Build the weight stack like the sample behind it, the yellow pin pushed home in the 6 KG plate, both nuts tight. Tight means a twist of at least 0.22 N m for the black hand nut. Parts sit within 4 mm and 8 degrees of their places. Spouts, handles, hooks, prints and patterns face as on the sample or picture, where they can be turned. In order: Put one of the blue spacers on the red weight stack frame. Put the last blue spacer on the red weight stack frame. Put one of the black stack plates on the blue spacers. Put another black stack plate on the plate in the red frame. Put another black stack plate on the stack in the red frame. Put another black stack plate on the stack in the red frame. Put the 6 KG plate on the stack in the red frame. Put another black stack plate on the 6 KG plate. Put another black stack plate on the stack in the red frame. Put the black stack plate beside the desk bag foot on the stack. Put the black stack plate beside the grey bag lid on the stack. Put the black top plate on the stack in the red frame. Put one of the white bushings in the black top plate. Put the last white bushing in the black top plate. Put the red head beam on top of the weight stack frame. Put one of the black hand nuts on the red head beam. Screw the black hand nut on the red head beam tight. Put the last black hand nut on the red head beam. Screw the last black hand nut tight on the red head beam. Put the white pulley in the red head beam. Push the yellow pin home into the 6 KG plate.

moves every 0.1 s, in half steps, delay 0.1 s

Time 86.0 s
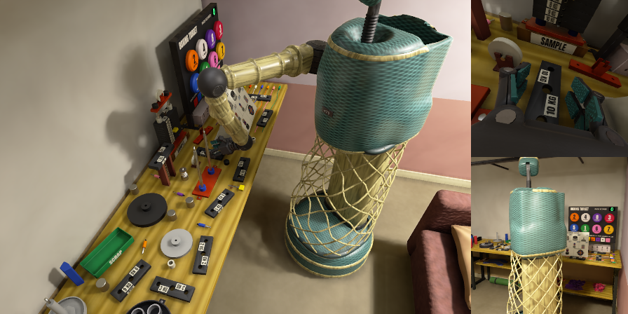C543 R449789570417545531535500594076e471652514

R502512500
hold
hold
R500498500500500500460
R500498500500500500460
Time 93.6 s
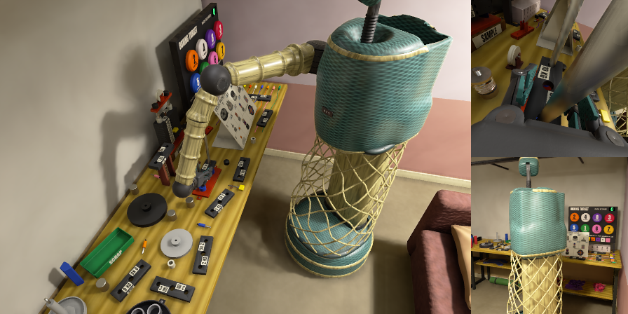C543 R445776516527545585595499470056e475646508

R502530498e500532494
R500518498e502520494
R500506500
hold
hold
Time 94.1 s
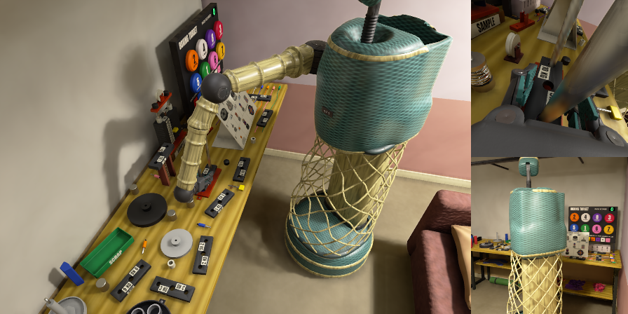C543 R445783516527545585595499470056e475654507

R502498500500500500520
hold
hold
hold
R500500496
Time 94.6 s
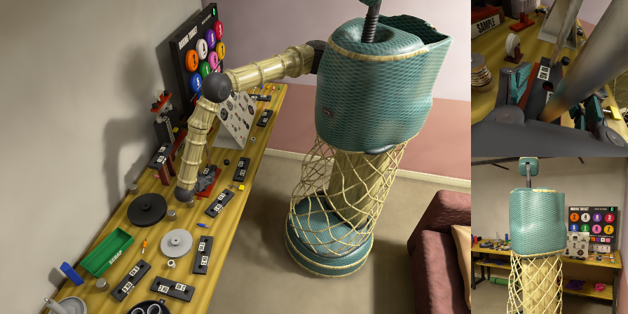C543 R445783516527545585595499470076e475654507

R497496484
R490488465498504500500
R479476437494512502500
R470466412490520504500
R463458394484534507500
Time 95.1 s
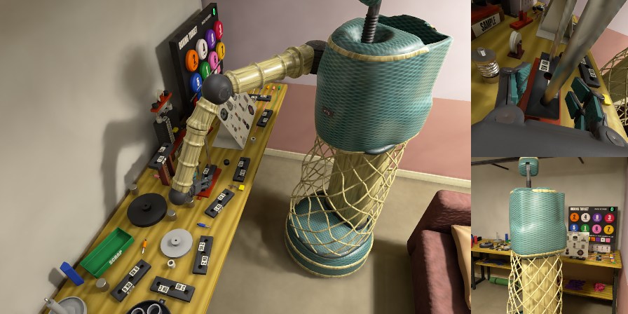C543 R442780506531548582594499465076e475655506

R461454390477548511500
R459454394475558517500
R461460400475564519500
R460466408477566521500
R462470414481568523500e478488539
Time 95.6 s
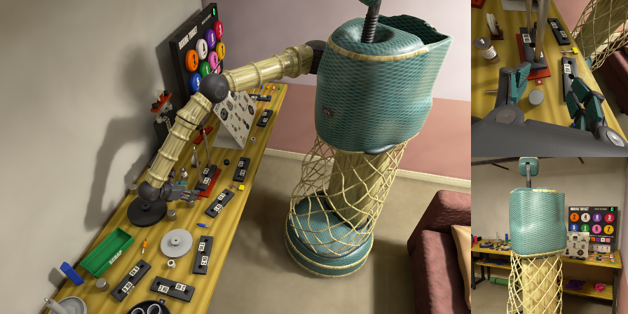C543 R431768477555568548567499425076e472656511

R464478420485568525500e480482533
R464484422489570525500e487478525
R464490422493570524500e491482518
R462498424495570522500
R461508426497572518500
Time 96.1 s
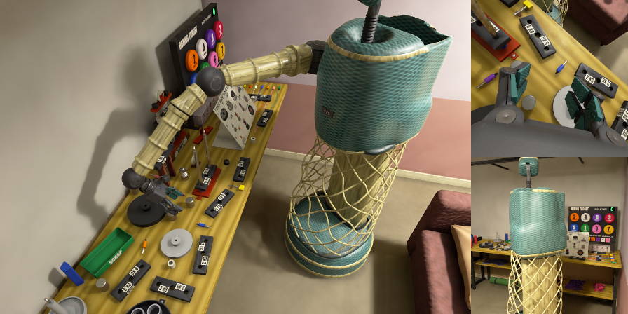C543 R420763456555584505510499401076e469653517

R459516428499574514500
R459522428502576508500
R459526428500574504500
R459530428498574500500
R459530430494574496500
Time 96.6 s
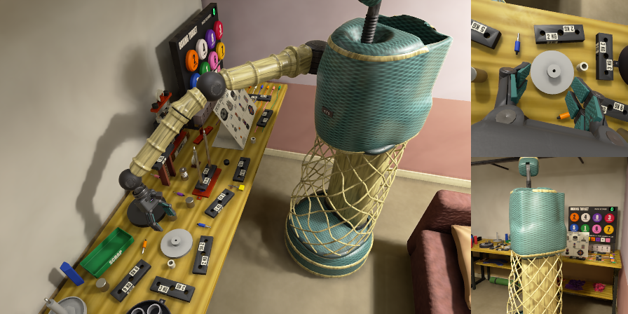C543 R409768436540588473446499416076e469657516

R459526432490574494500
R459522432486572491500
R459516434482572491500
R459514434478572493500
R459508434474570495500
